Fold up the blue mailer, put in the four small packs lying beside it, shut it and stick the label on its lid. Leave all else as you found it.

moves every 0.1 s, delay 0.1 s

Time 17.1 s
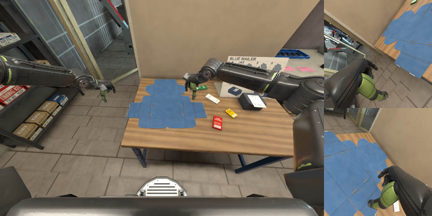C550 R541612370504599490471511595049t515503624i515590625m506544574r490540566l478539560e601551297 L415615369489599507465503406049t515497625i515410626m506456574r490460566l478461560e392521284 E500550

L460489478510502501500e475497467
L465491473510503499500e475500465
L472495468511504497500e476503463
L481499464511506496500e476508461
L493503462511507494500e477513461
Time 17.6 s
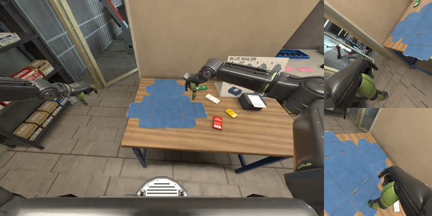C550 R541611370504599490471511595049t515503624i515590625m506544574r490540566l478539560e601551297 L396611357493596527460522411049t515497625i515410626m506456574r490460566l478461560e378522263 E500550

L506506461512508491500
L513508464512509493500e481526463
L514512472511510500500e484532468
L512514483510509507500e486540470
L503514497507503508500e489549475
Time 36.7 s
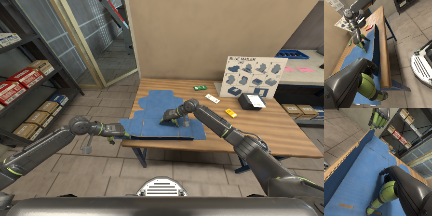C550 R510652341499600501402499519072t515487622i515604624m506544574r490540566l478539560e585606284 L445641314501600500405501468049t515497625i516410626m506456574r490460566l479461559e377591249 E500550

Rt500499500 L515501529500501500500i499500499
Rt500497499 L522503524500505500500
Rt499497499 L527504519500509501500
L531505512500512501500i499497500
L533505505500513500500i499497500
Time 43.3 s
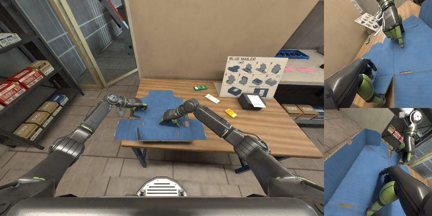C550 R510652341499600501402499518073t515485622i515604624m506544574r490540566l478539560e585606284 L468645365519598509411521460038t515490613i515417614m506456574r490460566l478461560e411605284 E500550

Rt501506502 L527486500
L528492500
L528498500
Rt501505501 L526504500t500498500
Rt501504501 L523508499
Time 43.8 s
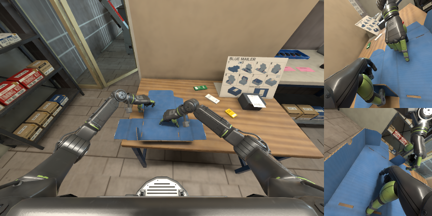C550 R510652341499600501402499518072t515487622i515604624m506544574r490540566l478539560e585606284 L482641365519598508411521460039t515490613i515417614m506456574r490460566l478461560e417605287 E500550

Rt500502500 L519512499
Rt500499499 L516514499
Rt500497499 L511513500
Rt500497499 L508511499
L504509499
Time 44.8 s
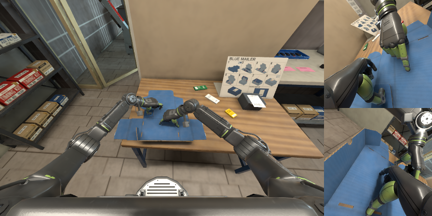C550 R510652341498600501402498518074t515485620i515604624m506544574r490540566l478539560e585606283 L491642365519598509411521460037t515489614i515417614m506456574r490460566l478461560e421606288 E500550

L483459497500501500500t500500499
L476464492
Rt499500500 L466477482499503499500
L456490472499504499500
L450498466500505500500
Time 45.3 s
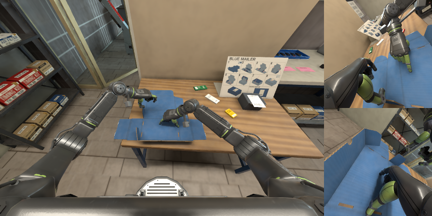C550 R510652341498600501402498518074t515484620i515604624m506544574r490540566l478539560e585606283 L477625359520598508410521463037t516489613i515417614m506456574r490460566l478461560e406602283 E500550

L448499465500505500500
L449499465499506500500
L449500465499506500500
L450506469500505497500
L452513473501504493500
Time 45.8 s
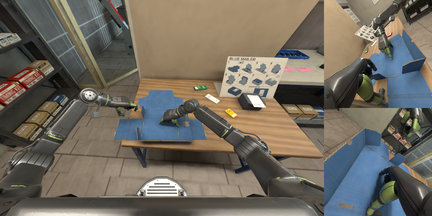C550 R510652341498600501402498518074t514484620i515604624m506544574r490540566l478539560e585606284 L449625341521598507407522472037t516489613i515417614m506456574r490460566l478461560e387598264 E500550

L456526481503503487500
L461539489505501481500
Rt500501501 L474546495504500483500
Rt501503502 L487545498503500490500
L496540500501500496500
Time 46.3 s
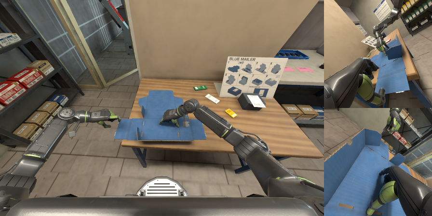C550 R510652341498600501402498519074t514485621i515604624m506544574r490540566l478539560e586606284 L431642335547587513416548477037t516489613i515417614m506456574r490460566l478461560e389606253 E500550

Rt501503502 L500536499
L502523499
Rt501504501 L502509500
Rt501505501
hold
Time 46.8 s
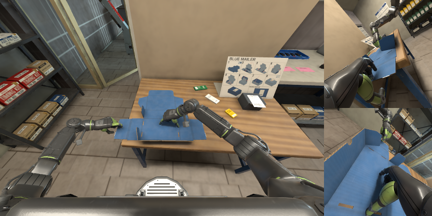C550 R510652341499600501402499518074t515485622i515604624m506544574r490540566l478539560e585606284 L431655335549586513417551477037t516489613i515417614m506456574r490460566l478461560e393609254 E500550

Rt501505502
hold
Rt500503501
L503499500
Rt500502500 L512497501
Rt500501500 L521496501
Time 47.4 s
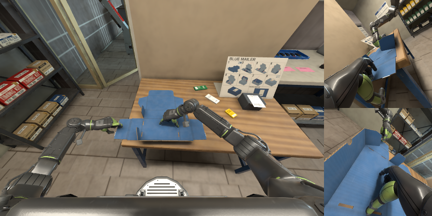C550 R510652341499600501402499518072t515487622i515604624m506544574r490540566l478539560e585606284 L432655335548586513417550477037t516489613i515417614m506456574r490460566l478461560e393609254 E500550

Rt500498499 L523496501500501501500e500501498
Rt500497499 L521495500500501503500
L515491501499500506500
L511489501498500507500
Ri502488503 L507488501498500507500
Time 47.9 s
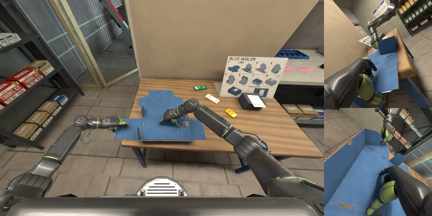C550 R510652341498600501402498518074t515485621i515604624m506544574r490540566l478539560e585606284 L441651335543590512413544477037t516489613i515417614m506456574r490460566l478461560e392608254 E500550

L506485500498500506500
Rt500500501 L506477501
Rt500503502 L509470501
L514465501t499500500
Rt500504502 L519462501
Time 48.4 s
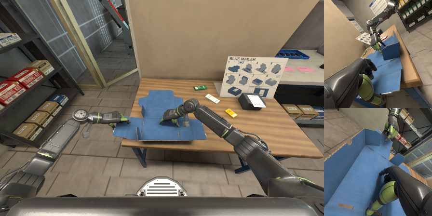C550 R510652341498600501402498519074t515485622i515604624m506544574r490540566l478539560e585606284 L445640335536593509410537476038t516489613i515417614m506456574r490460566l478461560e388604255 E500550

L526461501
Rt500504501 L533463501500500499500
Rt500505501 L539467501t499499500
L543473501
Rt501505502 L544481500
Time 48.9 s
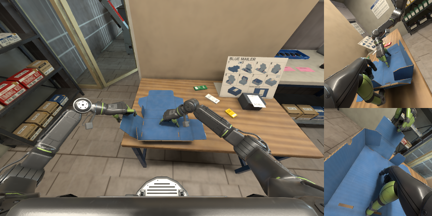C550 R510652341499600501402499519073t515486622i515604624m506544574r490540566l478539560e585606284 L458623335536593509410537476038t515490613i515417614m506456574r490460566l478461560e389602260 E500550

Rt501505501 L543488500
Rt500503501 L541494500t500499500
Rt500502500 L528496500
Rt500499499 L497494500
Rt499497498i501487503 L469491500t501499500
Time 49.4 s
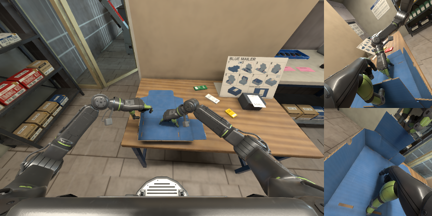C550 R510652341499600501402499519072t515487622i516604624m506544574r490540566l478539560e585606284 L479617334536593509410537476038t514489614i515417614m506456574r490460566l478461560e396604269 E500550

Rt499496499 L457492500
L457492500
Rt500500502 L464488500
Rt500503502 L474486500500500500500
Rt501504502 L488491500
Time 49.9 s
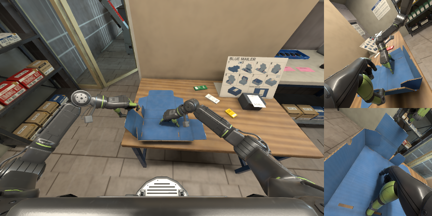C550 R510652341498600501402498519074t514484621i515604624m506544574r490540566l478539560e585606284 L458611335537593510411538476037t515489614i515417614m506456574r490460566l478461560e387598263 E500550

Rt501504502
Rt501505502 L501499500
hold
Rt501505501
R504508497t500512502i500481503 L509502501500501503500t500503505i499495508
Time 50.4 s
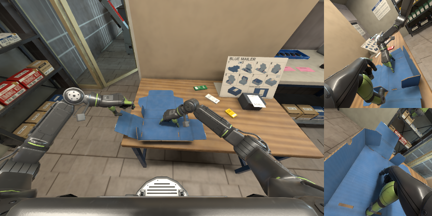C550 R510652341499600501402499519074t515485622i515604624m506544574r490540566l478539560e585606284 L456610334537593510411538476037t515489614i515417614m506456574r490460566l478461560e386598263 E500550

R505493497t501514502i500481497 L533507502502503513500t501513511i500481511
R511478500t500516500i500482496 L555513503503504522500t497521509i500482508
R526468507t500514494i500490491 L563517503503505524500t500519504
R538466513500501499500t500511490i500498492 L557523501503504520500t501510500i501495499
R542470518501503502500t500505494i500498495 L545535499503503513500t501504499
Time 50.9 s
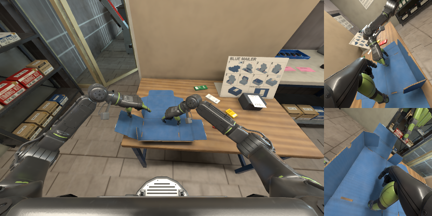C550 R518643342503600499402503519042t515506621i515584618m506544574r490540566l478539560e591600284 L478617335508599512402510483068t514510624i515398624m506456574r490460566l478461560e401599281 E500550

R540477525502507506500t500503495 L532545498502502507500
R537488536503513511500t499500499 L523552498
R533501541504517514500t499501498 L517552498500500501500
R527515534504515512500t500500499 L509544498
R519525522504510508500 L503533498
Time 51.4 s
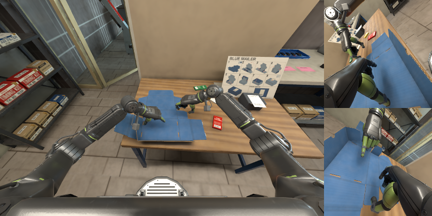C550 R537637360486599505409485538038t514510614i515583615m506544574r490540566l478539560e596599282 L492642336498599513401500485072t515512623i516394624m506456574r490460566l478461560e412608280 E500550

R508531509 L499522498
R500531501501501501500 L499515498
R496525499 L499512499
R495518499 L499511499
R493509499 L498511498
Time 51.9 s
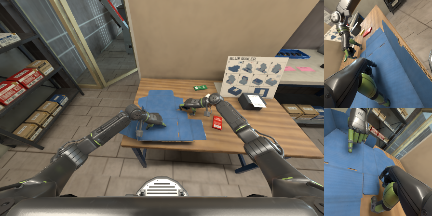C550 R540652365481598509412479543038t515511614i515583615m506544574r490540566l478539560e591604281 L493651336499599514401501485073t514513623i515395624m506456574r490460566l478461560e413610278 E500550

R491503500 Lt501498501
R489501501
R490501500 Li501499500
R493501500t501501500 Lt502497501
Rt501502499
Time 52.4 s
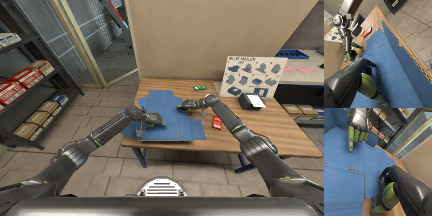C550 R537653365482598509412480543039t514509614i515583615m506544574r490540566l478539560e589604283 L493651337499599514401502485073t514514622i515395624m506456574r490460566l478461560e412610279 E500550

Rt502503499 Lt503496501i501498499
hold
Lt503495502
Rt502504499
R498500499 Lt504494502i502496499
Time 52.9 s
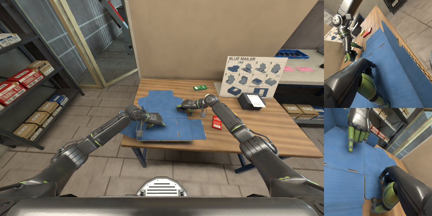C550 R536653365482598509412480543039t514509614i515583615m506544574r490540566l478539560e589604283 L493651337499599514401501485074t514515622i515396624m506456574r490460566l478461560e412610279 E500550

R499499499 Lt503493502
R498494499t502504499
R497489499 Lt503493502
R495486500t503503499
R493484500 Lt503493502
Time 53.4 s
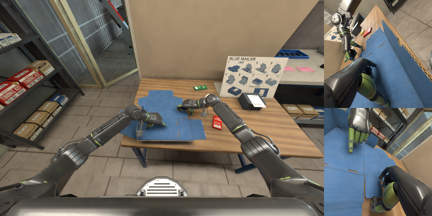C550 R537651365482598509412480543037t514511613i515583615m506544574r490540566l478539560e590604282 L492651336499599514401501485074t515514622i516394624m506456574r490460566l478461560e412610279 E500550

R491482500 Li501498499
R488482500 Lt503492502
R486483500
R484484499e500495504
R482487499e499496504 Lt503493502
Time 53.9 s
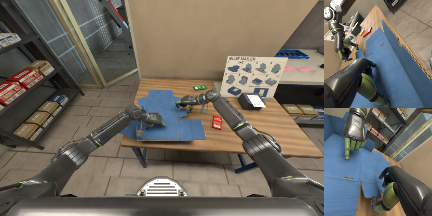C550 R533642365482598509412480543038t515511613i515583615m506544574r490540566l478539560e591601284 L492651337499599514401501485073t515514622i516395624m506456574r490460566l478461560e412610279 E500550

R486491500t502503500 Lt503494501
R502498499
R518506499
R526515499t500500501 Lt503495501i500497499
R524521499t499498501
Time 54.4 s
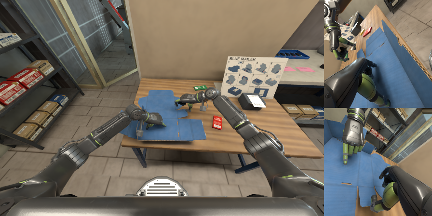C550 R535640365482598509412480543035t517513613i515583615m506544574r490540566l478539560e593601283 L493651337498599514401500485073t515513622i516394624m506456574r490460566l478461560e413610279 E500550

R513524499t498497500
R500522500 Li500499500
R485514501t499499500
R477506500
R479494500 Li501500500
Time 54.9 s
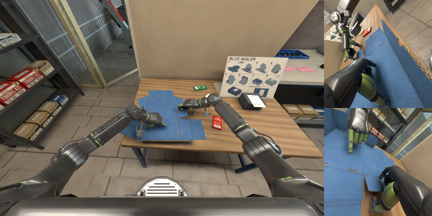C550 R536651365481598509412479543037t515511613i515583615m506544574r490540566l478539560e589604283 L492651337498599514401500485074t515513622i515393623m506456574r490460566l478461560e413610279 E500550

R484485500 Lt502495501i500501500
R484480500
R481479500
R476482500 Li500502501
R473488501
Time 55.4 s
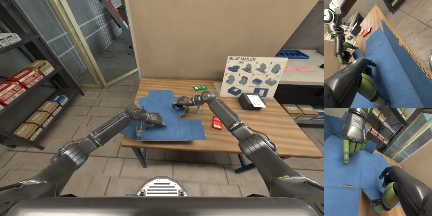C550 R526643365481598509412479543038t515510614i515583615m506544574r490540566l478539560e587603285 L492651336498599514401500485074t515513622i515393623m506456574r490460566l478461560e413610279 E500550

R472494501 Li501503501
R473499500
R475505500
R478510500t501501499
R482512500 Li500504501
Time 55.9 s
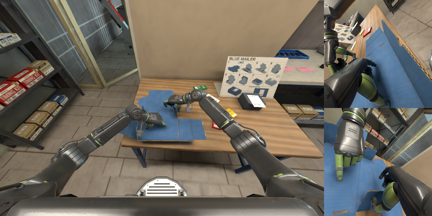C550 R512643365481598508412479543038t515510614i515583615m506544574r490540566l478539560e579604289 L493651337498599514401500485074t515514622i515393623m506456574r490460566l478461560e413610279 E500550

R486513500 Li500505502
R491513499t500501500 Li500507502
R494510499t500501500 Li501509503
R497506500 Li501510503
Li501512503
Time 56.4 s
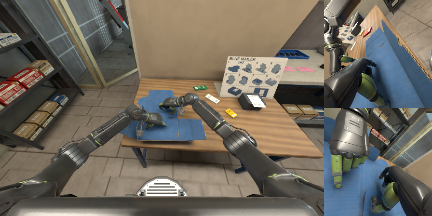C550 R506649365481598508412479543037t515511613i515583615m506544574r490540566l478539560e575605289 L493651336499599514401501485074t515514622i515393623m506456574r490460566l478461560e413610279 E500550

Li501513503
Li501515504
hold
Rt500499501
R501500500
R501501501
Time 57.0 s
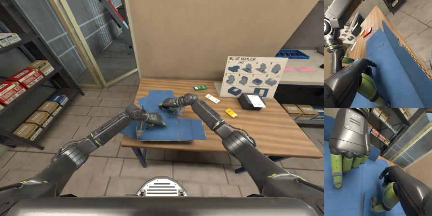C550 R506649365481598509412479543037t515511613i515583615m506544574r490540566l478539560e575606289 L493651337499599514401501485074t515515621i515395624m506456574r490460566l478461560e413610279 E500550

hold
R500499500
hold
hold
R501499500t499500499i500499498
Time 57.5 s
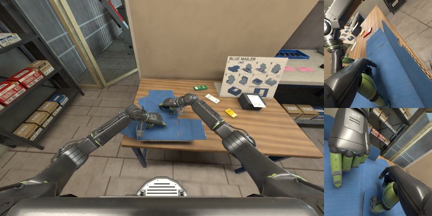C550 R506649366481598509412479543037t515511614i515583615m506544574r490540566l478539560e575605289 L493651336499599514401501485074t515515621i515395624m506456574r490460566l478461560e413610279 E500550

R503493500500495498500t501505494i501496493
R507487500499490496500t501505493i501496493
R513485501498487495500t501505495i501496496
R519486502497485494500t500503498i500496499
R523489502498484493500t500505499i500496500
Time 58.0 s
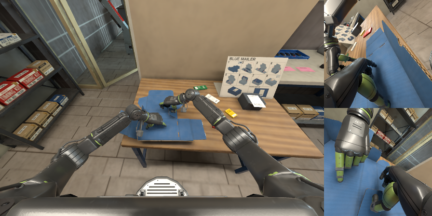C550 R511645366486599504405486529029t516516607i516578608m506544574r490540566l478539560e575599294 L493651336499599514401501485074t515515621i515395624m506456574r490460566l478461560e413610279 E500550

R526493502498484492500i501495500
R532500503498485492500t501505500i501495500
R534505504499487493500t501503500i501495500 Lt501493501
R523505502499492495500i501495500
R508501500500497498500t500501500i500495500
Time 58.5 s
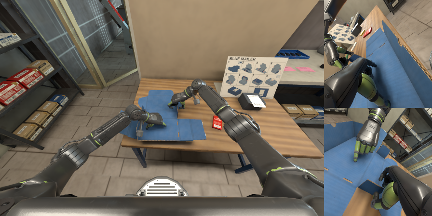C550 R527644367499600500400499503020t517522607i517570608m506544574r490540566l478539560e574591300 L493651336499599514401501485074t515515621i515395624m506456574r490460566l478461560e413610278 E500550

Rt500502500i500495500
R500500500t500503500i500495500
Rt501504500i501495500
R500499500t501504500i501495500
Rt501504500i501495500
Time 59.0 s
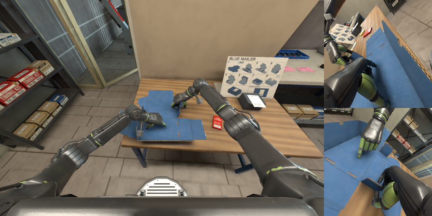C550 R527644367500600500400500502012t517526607i518563608m506544574r490540566l478539560e574591300 L493651336499599514401501485074t515514621i515395624m506456574r490460566l478461560e413610278 E500550

Rt500504500i500495500
Rt500504500i500495500
Rt500504500i500495500
Rt500504500i501495500
Rt500504499i501495499
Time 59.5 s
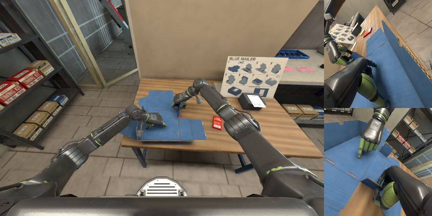C550 R527644367500600500400500502002t518532607i519556608m506544574r490540566l478539560e574591300 L493651336499599514401501485073t515514621i515395624m506456574r490460566l478461560e413610278 E500550

Rt500504499
Rt500504500
Rt500502498i500497498l501500499 Lt502494501
Rt501510494i502490493m500500497r500500498l501500498
Rt503517489i504484488r500500497l501500497 Li502514503
Rt503519488i505482486m500500497
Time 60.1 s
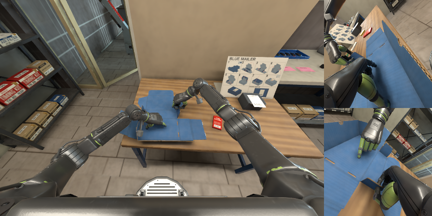C550 R527644367500600500400500502000t518537606i519551607m506544572r490540564l479539558e574591300 L493651336499599514401501485074t515514621i515395624m506456574r490460566l478461560e413610278 E500550

Rt503520488i505481486m500500497r500500497l501500497
Rm500500497r500500497 Lt502493502
R501499499m500500497l501500498
R501496495t503520487m500500497r500500497l500500498
R501493490e513501495
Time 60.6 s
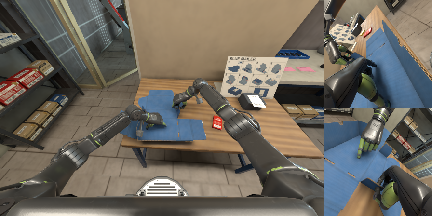C550 R527644367500600500400500502000t518537606i519551608m506545569r490540561l479539555e575591299 L493651336499599514401502485074t515515621i516396624m506456574r490460566l478461560e413610278 E500550

R500492486502500499500i505481485m500500497r500501497l500500498
R500493484505500499500
R500494482507500500500i505481484m500500497r500501498l500501498
R499496480508500500500 Li498513503
R499499479508500500500t502519486m500500497r499501499
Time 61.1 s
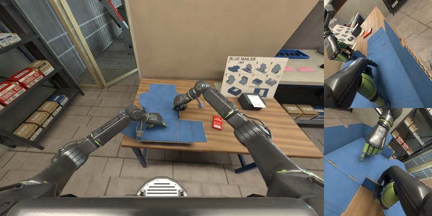C550 R527640360500599511400500502000t518537606i519551608m506545565r490541557l479540552e586596292 L493651336500599514401502486073t515514622i518396624m506456574r490460566l478461560e413610278 E500550

R499503478508499500500
R498506477507499499500r500501499l500501499 Lt503494501i497513503
R497509476506500499500
R496514477506505499500 Lt503495501
R494517479507511498500t503519488r499502499l500501500 Lt503495501i498513503
